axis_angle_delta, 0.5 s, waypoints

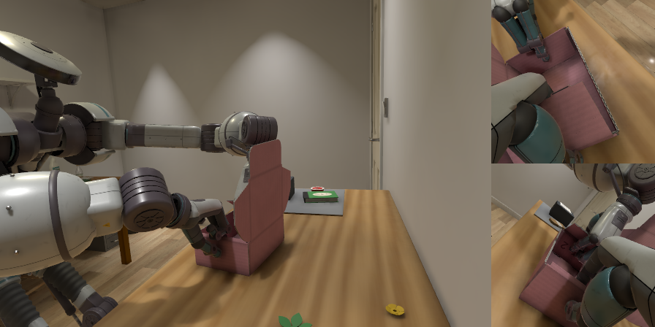R 748 -130 53, 18 32 -93, 17 92 35, 0, tips 22 52 150, 25 78 155, 9 55 82. L 777 62 57, 2 40 -91, 4 91 41, 1, tips 17 -34 153, 29 -54 152, 7 -56 138. Base. Camera 1034 -727 351, -32 93 -16, 95 32 -6

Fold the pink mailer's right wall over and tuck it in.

right position: 0.0 0.1 -1.5; rotation: 0.99 0.10 0.07 1.6; thumb: 0.1 0.6 -0.2; index: 0.1 -2.0 -0.6; middle: 0.0 0.0 -0.2
left position: 0.2 0.2 -0.2; rotation: 0.96 -0.21 0.18 1.2; gripper: 0.0; thumb: 0.7 -3.2 -1.0; index: -0.1 1.6 -0.9; middle: 0.0 0.5 -0.2
base: 0.0 0.0 0.0
